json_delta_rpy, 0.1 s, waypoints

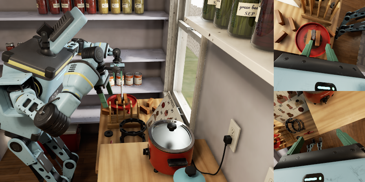R 443 -234 490, 26 0 -97, 0 -100 0, 110. L 367 525 240, 10 -54 -84, -98 -20 1, 44. Base. Camera 638 -1146 1004, -6 89 -46, 100 8 1

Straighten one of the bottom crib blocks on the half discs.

{"right": {"position": {"x": -0.3, "y": 0.8, "z": 0.9}, "rotation": {"roll": -0.2, "pitch": 0.1, "yaw": 0.0}}, "left": {"position": {"x": 0.0, "y": 0.0, "z": -40.0}, "rotation": {"roll": -2.1, "pitch": -1.0, "yaw": 6.4}}, "base": {"forward": -0.1, "left": -0.1, "turn_left": 0.0}}
